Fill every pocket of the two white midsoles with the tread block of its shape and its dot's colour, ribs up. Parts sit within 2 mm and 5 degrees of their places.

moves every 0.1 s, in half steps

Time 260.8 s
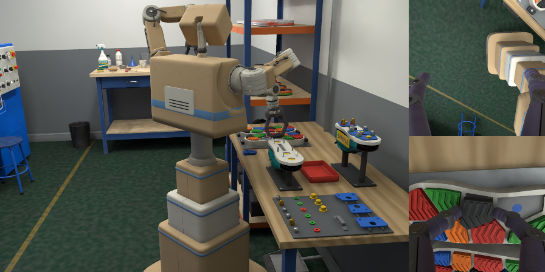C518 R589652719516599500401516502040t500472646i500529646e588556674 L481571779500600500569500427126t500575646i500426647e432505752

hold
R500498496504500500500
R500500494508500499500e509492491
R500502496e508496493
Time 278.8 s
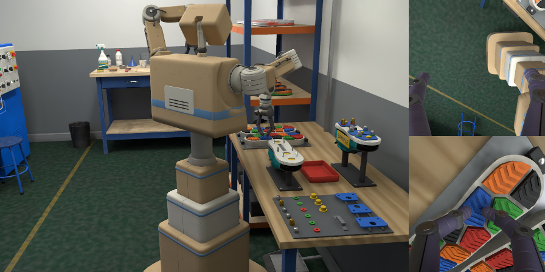C518 R573651718500600500427500568012t500485646i500514647e590556672 L481571779500600500569500427126t500575646i500426647e432505752

R502506496
R506506498500496500500
R510506497500494500500i500501500
R510508497500494500500
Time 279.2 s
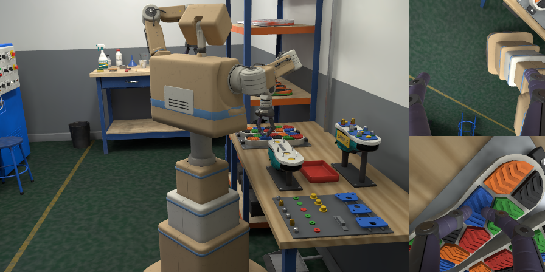C518 R573652718499600500425499566011t500485646i500513646e590557672 L481571779500600500569500427126t500575646i500426647e432505752

R510508497
R506510496
R504514496500502498500t500502499i500499500
R498516496t500505498i500494498
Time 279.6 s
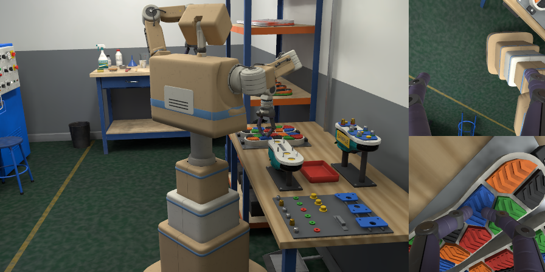C518 R574652719500600500424499565010t500486645i500513645e590557672 L481571779500600500569500427126t500575646i500426647e433505752

R494520494t500508497i500489496
R494524494t500512496i500484494
R492526499t500512496i500485494
R490524501t500509498i500491496 L498498498
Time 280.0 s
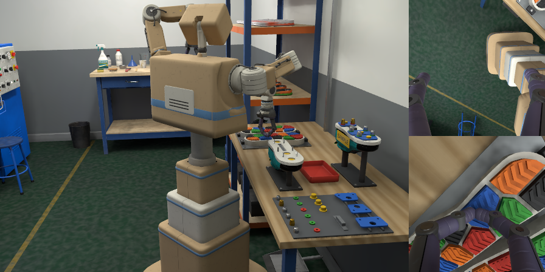C518 R575653718501600499425501566000t500491642i500503642e589558673 L481571778500600500569500427126t500575646i500426647e433505753

R498496498500500500500t500507499i500494497
hold
Rt500507498i500492497
R498500496i500491496
